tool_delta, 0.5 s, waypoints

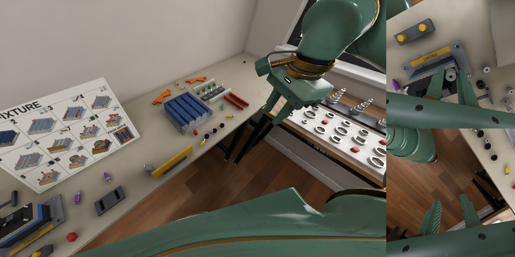R 217 256 244, 0 100 0, -22 0 98, 34. L -565 453 -42, 0 100 -1, -100 0 -5, 23. Base. Camera 553, 0 80 61, 100 0 0

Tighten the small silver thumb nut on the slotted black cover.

R500500500 L499500501500500417500 B500500500
